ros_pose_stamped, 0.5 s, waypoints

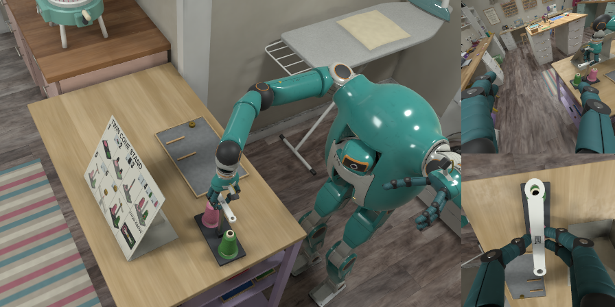R 603 -112 1016, 2 1 -100, 99 -14 2, 16, tips 0 -17 145, 12 16 146, -12 16 146. L 354 298 1314, 90 -24 -38, -35 -89 -28, 126, tips 0 75 145, 12 -74 147, -12 -74 147. Base. Camera 1137 537 2207, -43 -51 -75, -81 58 7
right_pose: {position: {x: 0.6033, y: -0.1124, z: 1.0156}, orientation: {x: 0.756, y: 0.654, z: 0.009, w: 0.004}}
right_gripper: {position: 0.0164}
right_thumb: {thumb_x: 0.0000, thumb_y: -0.0173, thumb_z: 0.1449}
right_index: {index_x: 0.0115, index_y: 0.0161, index_z: 0.1463}
right_middle: {middle_x: -0.0115, middle_y: 0.0161, middle_z: 0.1462}
left_pose: {position: {x: 0.3544, y: 0.2977, z: 1.3140}, orientation: {x: -0.796, y: 0.232, z: -0.559, w: 0.014}}
left_gripper: {position: 0.1261}
left_thumb: {thumb_x: 0.0000, thumb_y: 0.0751, thumb_z: 0.1454}
left_index: {index_x: 0.0115, index_y: -0.0741, index_z: 0.1465}
left_middle: {middle_x: -0.0115, middle_y: -0.0741, middle_z: 0.1465}
base: {forward: 0.0000, left: 0.0000, turn_left: 0.000}

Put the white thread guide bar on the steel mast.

right_pose: {position: {x: 0.6035, y: -0.1124, z: 1.0129}, orientation: {x: 0.756, y: 0.655, z: 0.009, w: 0.003}}
right_gripper: {position: 0.0277}
right_thumb: {thumb_x: 0.0000, thumb_y: -0.0235, thumb_z: 0.1450}
right_index: {index_x: 0.0115, index_y: 0.0218, index_z: 0.1463}
right_middle: {middle_x: -0.0115, middle_y: 0.0207, middle_z: 0.1459}
left_pose: {position: {x: 0.3552, y: 0.2977, z: 1.3137}, orientation: {x: -0.796, y: 0.232, z: -0.558, w: 0.014}}
base: {forward: 0.0000, left: 0.0001, turn_left: 0.000}
